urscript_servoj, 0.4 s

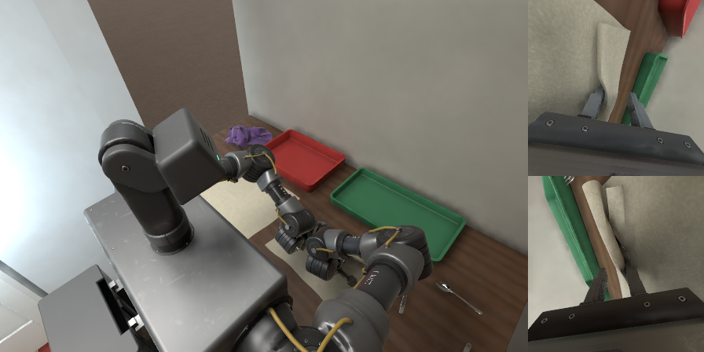R joints 73 1 -126 96 -68 -74 104, 537 -66 852, 81 1 -59, -59 0 -81, 32. L joints 69 4 -118 96 -71 -78 99, 535 65 856, 81 1 -59, 59 0 81, 42. Torso joints 824. Base. Camera 8 -310 1755, 45 58 -68, 73 -67 -9
servoj([1.2675, 0.0124, -2.1912, 1.6733, -1.1822, -1.2980, 1.8145]) # right
rq_move(180) # right
servoj([1.2025, 0.0612, -2.0629, 1.6724, -1.2433, -1.3554, 1.7354]) # left
rq_move(157) # left
set_torso([0.824])
set_base([0.000, 0.000, 0.0000])

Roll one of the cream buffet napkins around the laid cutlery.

servoj([1.2406, 0.0420, -2.1067, 1.6892, -1.2527, -1.2830, 1.7976]) # right
rq_move(168) # right
servoj([1.1698, 0.1047, -1.9680, 1.7024, -1.2636, -1.3489, 1.6607]) # left
rq_move(150) # left
set_base([0.000, 0.000, -0.0002])
